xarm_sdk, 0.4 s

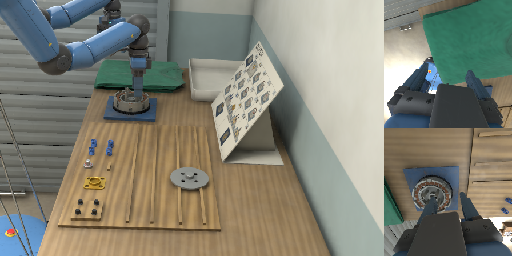R 539 -18 107, 0 0 -100, -22 -97 -1, 58. L 553 353 137, 0 0 -100, 72 -70 0, 94. Base. Camera 43 -1519 777, 38 80 -46, 91 -40 7
right.set_servo_cartesian([539.0, -18.3, 106.9, -179.7, -0.1, -12.9])
right.set_gripper_position(521)
left.set_servo_cartesian([553.2, 352.5, 136.7, -179.8, 0.0, 45.9])
left.set_gripper_position(850)
base.move(0.0, 0.0, 0.0)

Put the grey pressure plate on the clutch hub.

right.set_servo_cartesian([542.2, -119.7, 102.8, -179.8, 0.0, -14.8])
left.set_servo_cartesian([553.3, 352.0, 136.9, -179.8, 0.0, 45.9])
base.move(0.1, -0.1, 0.0)
